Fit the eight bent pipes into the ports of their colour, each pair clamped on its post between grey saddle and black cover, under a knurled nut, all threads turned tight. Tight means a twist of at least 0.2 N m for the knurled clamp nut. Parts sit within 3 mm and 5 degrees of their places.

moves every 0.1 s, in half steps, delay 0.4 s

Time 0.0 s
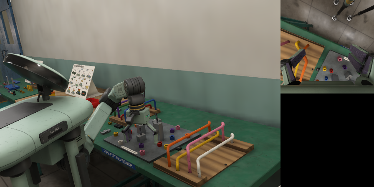C516 R486631526500600500411500546120e449602602

hold
R500496500
R500482500e500482500
R500464500e500464500
R500450500e500452500
R500444500e500450498
R500446500e500452498
R500454500e500456498
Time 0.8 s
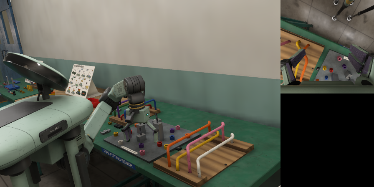C516 R486628526500600500411500546120e449601602

R500462500e500460500
R500464500e500460500
R500468500e500462502
R500482500e500474504
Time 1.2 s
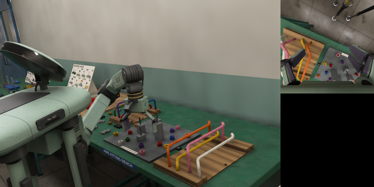C516 R486617526500600500411500546120e449591602

hold
hold
hold
hold
